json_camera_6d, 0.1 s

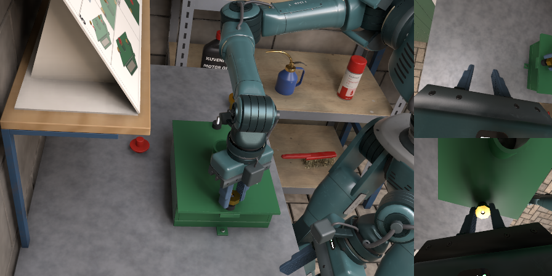R 49 115 956, -14 75 65, 81 -29 51, 29. L 134 230 787, -65 58 50, -2 -66 75, 40. Base. Camera 819, 14 -75 -65
{"right": {"position": [0.049, 0.115, 0.956], "rotation": [-0.568, -0.598, 0.565, 0.811, -0.291, 0.507], "gripper": 0.029}, "left": {"position": [0.134, 0.230, 0.787], "rotation": [-0.764, -0.473, -0.439, -0.021, -0.662, 0.749], "gripper": 0.040}, "base": [0.000, 0.000, 0.000]}

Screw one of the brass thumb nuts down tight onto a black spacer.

{"right": {"position": [0.048, 0.117, 0.956], "rotation": [-0.553, -0.602, 0.577, 0.822, -0.279, 0.496], "gripper": 0.000}, "left": {"position": [0.134, 0.230, 0.787], "rotation": [-0.764, -0.473, -0.439, -0.021, -0.662, 0.749], "gripper": 0.040}, "base": [0.000, 0.000, 0.000]}
